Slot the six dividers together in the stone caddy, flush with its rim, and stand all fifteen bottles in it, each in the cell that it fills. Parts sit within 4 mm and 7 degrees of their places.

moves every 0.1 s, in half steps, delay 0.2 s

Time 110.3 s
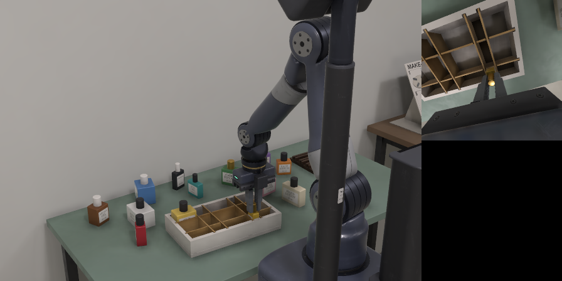C523 R526707605501600500588499548014e557579569

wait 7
R500500500500500500510
R500500500500500500507
hold
hold
R503498500
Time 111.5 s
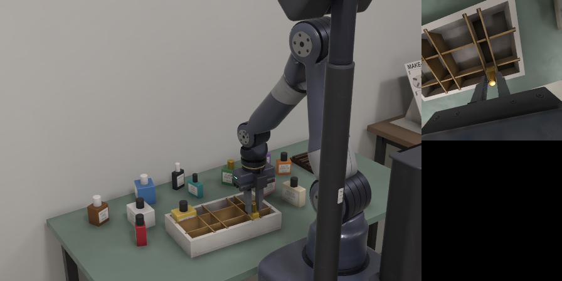C523 R526708605501600500588499548021e557579569

R503490500
R501478501
R499468504
R494460510500498500500
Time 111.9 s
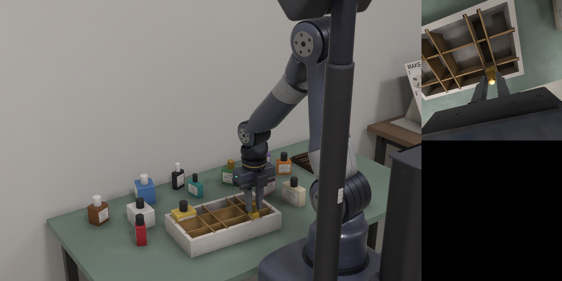C523 R526705605501600500588499548021e559578567

R475462531500496500500
R455470557500494500508
R442478577500492500500
R432484589500490500500
